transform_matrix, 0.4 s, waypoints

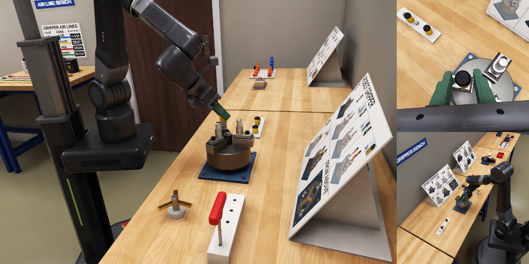R 470 -203 166, 56 29 -78, 45 -89 0, 31. Base. Camera 459 -1055 495, -7 91 -41, 100 4 -8
matrix: 0.692 0.453 0.561 0.470 0.351 -0.891 0.287 -0.203 0.631 -0.002 -0.776 0.166; gripper: 0.031
base: 0.000 0.000 0.000

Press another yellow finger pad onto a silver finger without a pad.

matrix: 0.692 0.453 0.562 0.473 0.351 -0.891 0.287 -0.200 0.631 -0.002 -0.776 0.197
